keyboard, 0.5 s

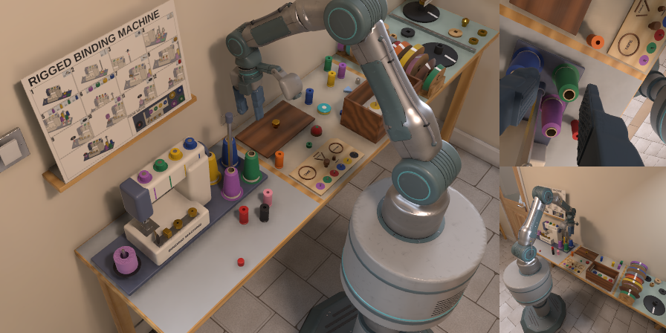R 26 1099 1217, 16 98 -9, 83 -18 -53, 43. Base. Camera 1341, 0 74 68, 100 0 0

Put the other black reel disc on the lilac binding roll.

B 23 -76 0.0
